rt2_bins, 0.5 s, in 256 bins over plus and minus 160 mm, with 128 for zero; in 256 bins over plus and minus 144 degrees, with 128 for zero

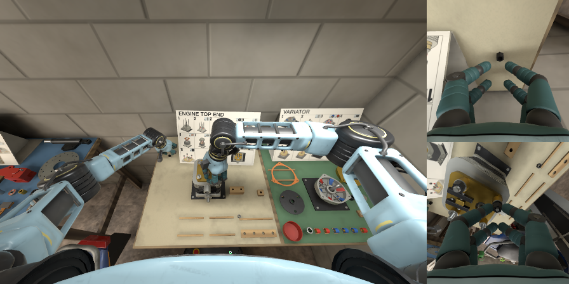R 360 6 1024, -9 15 -99, -85 -53 0, 12, tips 19 -15 130, 19 14 131, -19 8 129, -19 -8 129. L 604 256 845, 34 -2 -94, 6 100 0, 22, tips 19 19 131, 19 -19 131, -19 -19 131, -19 19 131. Base. Head 0 52. Camera 130 1 1526, 62 0 -79, 0 -100 0

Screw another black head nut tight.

0 124 115 128 128 128 182 221 128 128 128 128 128 128 128 128 128 128 128 128 128 128 128 128 128 128 205 128 128 128 128 128 128 128 128 128 128 128 128 128 128 128 128 128
